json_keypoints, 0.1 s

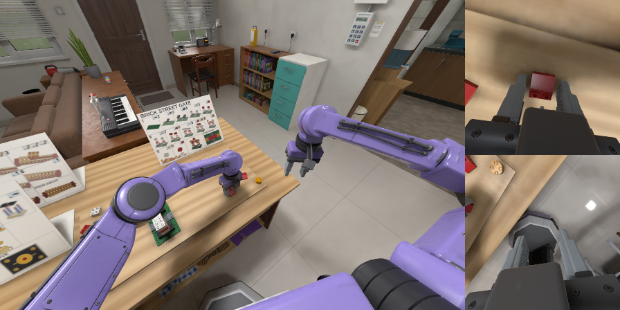R 414 -323 241, 0 0 -100, -34 -94 0, 45. L 525 -115 30, 0 0 -100, -42 91 0, 45. Base. Camera 129 -21 671, 69 -18 -70, -25 -97 0
{"right": {"points": [413.4, -322.7, 361.2, 424.6, -292.5, 241.1, 402.6, -353.4, 241.3]}, "left": {"points": [524.6, -115.4, 149.8, 511.0, -86.1, 29.8, 538.0, -144.9, 29.9]}, "base": [0.0, 0.0, 0.000]}

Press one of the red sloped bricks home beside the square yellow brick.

{"right": {"points": [413.5, -322.6, 361.1, 424.6, -292.5, 241.1, 402.6, -353.3, 241.2]}, "left": {"points": [524.9, -114.9, 148.2, 511.5, -85.6, 28.1, 538.6, -144.4, 28.2]}}
